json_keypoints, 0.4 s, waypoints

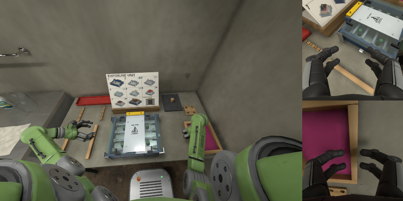R 364 -335 44, -1 -9 -100, 1 100 -9, 33, tips 18 -25 131, 18 24 131, -18 25 131, -18 -24 130. L 415 377 170, 35 -61 -71, -86 -50 0, 70, tips 19 43 147, 18 -43 146, -18 -43 146, -18 43 146. Base. Camera 108 -5 829, 63 -5 -78, -8 -100 0
{"right": {"points": [365.1, -323.9, 163.3, 364.1, -361.4, 46.2, 364.4, -308.3, 41.4], "thumb": [18.4, -25.0, 130.7], "index": [18.4, 24.3, 130.7], "middle": [-18.4, 24.5, 130.8], "ring": [-18.4, -24.1, 130.0]}, "left": {"points": [372.9, 450.2, 255.3, 376.7, 354.2, 170.5, 454.2, 399.2, 170.4], "thumb": [18.6, 43.0, 146.6], "index": [18.4, -42.5, 146.1], "middle": [-18.4, -42.5, 146.4], "ring": [-18.4, 43.3, 146.3]}, "base": [0.0, 0.0, 0.000]}

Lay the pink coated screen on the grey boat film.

{"right": {"points": [364.7, -322.8, 125.6, 364.5, -360.3, 8.6, 364.6, -307.4, 3.7], "thumb": [18.4, -24.9, 130.8], "index": [18.4, 24.2, 130.8], "middle": [-18.4, 24.4, 130.8], "ring": [-18.4, -24.0, 130.1]}, "left": {"points": [372.9, 450.1, 255.3, 376.7, 354.1, 170.5, 454.3, 399.2, 170.4], "thumb": [18.6, 43.3, 146.6], "index": [18.4, -42.2, 146.1], "middle": [-18.4, -42.1, 146.2], "ring": [-18.4, 43.9, 146.2]}, "base": [0.0, -0.1, 0.000]}
